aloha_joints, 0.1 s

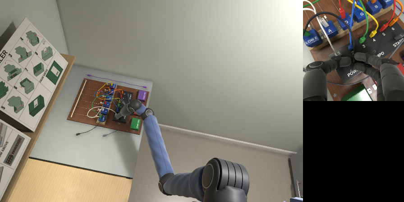R joints 10 7 61 94 -39 -78 102, 559 -817 51, 37 -25 -90, -57 -82 -1, 7, tips 0 -18 158, 15 11 161, -15 12 161. Torso joints 935. Base. Camera 391 41 1557, -1 -56 -83, -98 -16 12
[0.168, 0.129, 1.072, 1.634, -0.674, -1.368, 1.783, 0.04, 0.000, -0.018, 0.158, 0.015, 0.011, 0.161, -0.015, 0.012, 0.161, 0.935, 0.000, 0.000, 0.000]

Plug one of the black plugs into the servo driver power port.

[0.168, 0.127, 1.073, 1.635, -0.675, -1.367, 1.782, 0.03, 0.000, -0.018, 0.158, 0.015, 0.005, 0.160, -0.015, 0.013, 0.160, 0.935, 0.000, 0.000, 0.000]
